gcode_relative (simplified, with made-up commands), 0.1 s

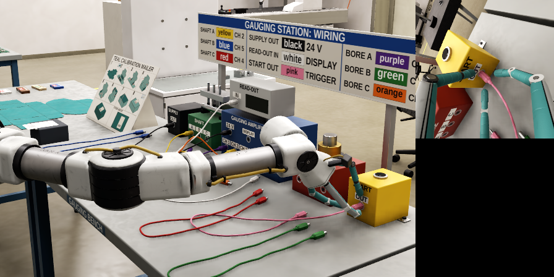R 888 -464 904, 74 11 -67, -66 -11 -75, 43, tips 0 -28 200, 24 14 199, -24 14 199. Base. Camera 62 -1521 1447, 38 88 -28, 92 -40 -1

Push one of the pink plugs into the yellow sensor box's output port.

G91 G1 X-12.2 Y8.2 Z6.5 A0.1 B0.4 C-1.6 S48.9
